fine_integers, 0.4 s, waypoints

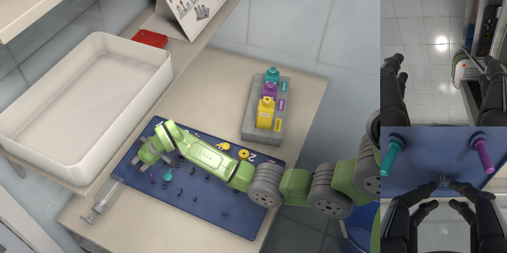R 742 -145 884, 57 4 -82, -6 100 0, 18, tips 18 -17 147, 18 17 147, -18 17 147, -18 -17 146. L 468 360 883, 0 0 -100, 0 -100 0, 126, tips 18 74 147, 18 -74 147, -18 -74 147, -18 74 147. Base. Camera 189 321 1873, 37 -52 -77, -86 -51 -7
74173,-14543,88411,-812,25352,260,1767,1844,-1702,14686,1842,1665,14654,-1842,1664,14689,-1842,-1722,14639,46774,36033,88306,-31412,8,11,12610,1842,7401,14657,1842,-7408,14653,-1842,-7408,14653,-1842,7409,14653,0,0,0

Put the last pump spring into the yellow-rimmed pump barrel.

74873,-14459,87535,-808,25328,266,1751,1845,-1710,14686,1842,1641,14648,-1842,1654,14693,-1842,-1711,14718,46795,36045,88289,-31408,8,-1,12610,1842,7401,14657,1842,-7408,14653,-1842,-7408,14653,-1842,7409,14653,-2,11,-1
